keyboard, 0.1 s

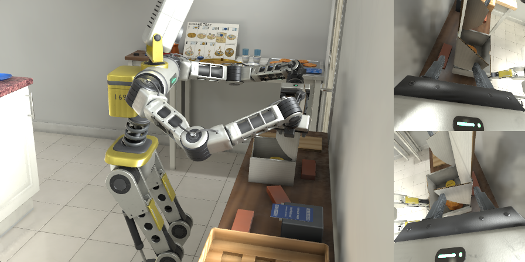R 329 535 1455, 24 61 75, 95 0 -31, 66. L 381 534 1684, -12 61 -78, -99 0 15, 66. Base. Camera 732, 1 35 94, 100 -2 0

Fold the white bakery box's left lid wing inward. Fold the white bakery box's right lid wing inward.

R> w1 x1 L> s1 x1
